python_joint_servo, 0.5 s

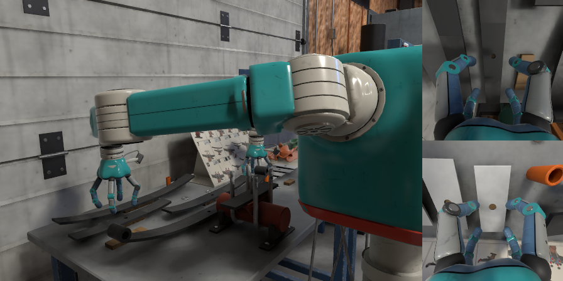R joints 79 39 -89 54 -82 71 153, 594 -267 18, 0 0 -100, 56 83 0, 62, tips 0 -38 123, 38 0 123, 0 38 123, -38 0 123. L joints 74 49 -73 60 -91 81 -101, 587 333 71, 0 -1 -100, -60 -80 1, 76, tips 0 44 123, 45 0 123, 0 -45 123, -45 0 123. Torso joints 430. Base. Camera -201 705 381, 72 -67 -17, -68 -73 -3
right.servo_j([1.376, 0.674, -1.559, 0.942, -1.434, 1.233, 2.679])
right.gripper.move(0.062)
right.move_thumb(0.000, -0.038, 0.123)
right.move_index(0.038, 0.000, 0.123)
right.move_middle(0.000, 0.038, 0.123)
right.move_ring(-0.038, 0.000, 0.123)
left.servo_j([1.289, 0.852, -1.266, 1.054, -1.590, 1.422, -1.766])
left.gripper.move(0.076)
left.move_thumb(0.000, 0.044, 0.123)
left.move_index(0.045, 0.000, 0.123)
left.move_middle(0.000, -0.045, 0.123)
left.move_ring(-0.045, 0.000, 0.123)
torso.move(0.430)
base.move(0.000, 0.000, 0.000)

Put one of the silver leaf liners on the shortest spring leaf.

right.servo_j([1.493, 0.773, -1.537, 1.209, -1.426, 1.322, 2.682])
right.gripper.move(0.047)
right.move_thumb(0.000, -0.032, 0.121)
right.move_index(0.030, 0.000, 0.121)
right.move_middle(0.000, 0.030, 0.121)
right.move_ring(-0.030, 0.000, 0.121)
left.move_thumb(0.000, 0.045, 0.123)
